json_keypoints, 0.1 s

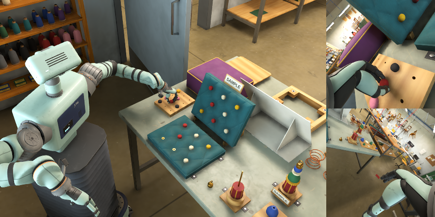R 403 -354 312, 0 0 -100, 100 0 0, 81, tips 13 -10 103, 18 89 104, 3 90 105. L 349 556 38, 0 0 -100, -67 -74 0, 18, tips 13 -25 104, 18 -55 105, 3 -55 105. Base. Camera 863 -737 1255, -30 67 -68, 92 40 -1
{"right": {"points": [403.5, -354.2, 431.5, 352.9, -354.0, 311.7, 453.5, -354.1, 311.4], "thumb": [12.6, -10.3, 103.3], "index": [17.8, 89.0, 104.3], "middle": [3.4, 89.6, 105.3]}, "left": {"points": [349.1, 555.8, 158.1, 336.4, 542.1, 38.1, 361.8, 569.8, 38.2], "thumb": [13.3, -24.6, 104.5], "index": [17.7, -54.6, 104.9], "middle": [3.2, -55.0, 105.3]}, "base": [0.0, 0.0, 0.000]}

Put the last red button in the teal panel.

{"right": {"points": [403.3, -354.2, 431.9, 352.7, -353.8, 312.1, 453.3, -353.9, 311.8]}, "left": {"points": [349.3, 555.2, 173.8, 341.7, 547.0, 53.8, 357.2, 564.0, 53.9], "thumb": [13.2, -30.7, 102.5], "index": [17.8, -50.6, 103.9], "middle": [3.4, -52.0, 104.1]}, "base": [0.0, -0.1, 0.000]}
